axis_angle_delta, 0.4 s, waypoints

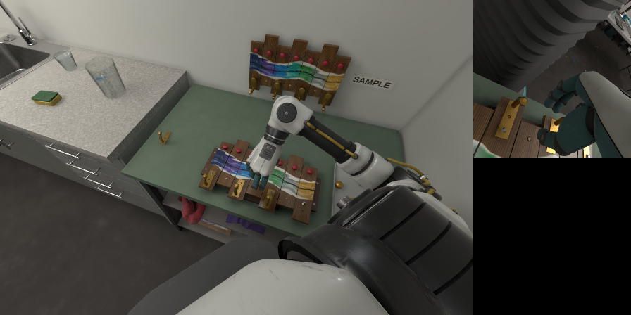R 280 -277 130, 3 4 -100, -48 88 2, 31, tips 15 24 124, 24 70 126, 6 70 125, -10 41 62, -21 39 56. Base. Head -31 54. Camera 52 -44 685, 50 -30 -81, -52 -85 0

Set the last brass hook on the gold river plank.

position: 9.6 0.1 -0.9; rotation: -0.02 0.03 -1.00 25.4; gripper: 3.1; thumb: 0.0 0.1 0.0; index: 0.0 0.1 0.0; middle: 0.0 0.1 0.0; ring: 0.0 0.0 0.3; little: 0.0 0.0 0.2
base: 0.0 0.0 0.0
